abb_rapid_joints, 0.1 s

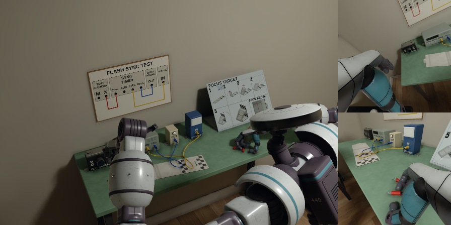R joints 141 103 -120 133 -80 37 -162, 498 -327 -1, -12 54 -83, 98 22 0, 21, tips 26 29 133, 26 86 135, 8 55 93. L joints 111 79 -36 121 85 -97 37, 591 424 326, 0 0 -100, -100 0 0, 119, tips 22 14 152, 30 -130 154, 6 -130 154. Torso joints 294. Base. Camera -294 1024 1162, 62 -61 -50, -72 -69 -6
T_ROB_R: MoveAbsJ [141.2,103.2,-119.8,132.5,-80.3,37.0,-162.1], vmax, fine, tool0;
T_ROB_R: g_MoveTo 20.9;
T_ROB_R: Set_thumb [25.6,29.1,133.1];
T_ROB_R: Set_index [25.7,86.1,134.6];
T_ROB_R: Set_middle [8.3,54.6,93.0];
T_ROB_L: MoveAbsJ [111.2,79.5,-35.8,120.5,84.6,-97.0,36.6], vmax, fine, tool0;
T_ROB_L: g_MoveTo 119.0;
T_ROB_L: Set_thumb [21.5,13.7,151.9];
T_ROB_L: Set_index [29.9,-129.7,153.6];
T_ROB_L: Set_middle [5.8,-130.2,154.5];
Set_torso [294.2];
Set_base [0.0,0.0,0.0];

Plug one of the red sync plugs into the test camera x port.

T_ROB_R: MoveAbsJ [140.6,102.9,-120.4,132.3,-80.6,36.5,-162.1], vmax, fine, tool0;
T_ROB_R: g_MoveTo 14.4;
T_ROB_R: Set_thumb [24.1,33.7,133.1];
T_ROB_R: Set_index [25.7,81.8,135.1];
T_ROB_R: Set_middle [8.8,54.1,92.4];
T_ROB_L: MoveAbsJ [111.2,79.2,-35.9,120.4,84.5,-97.2,36.6], vmax, fine, tool0;
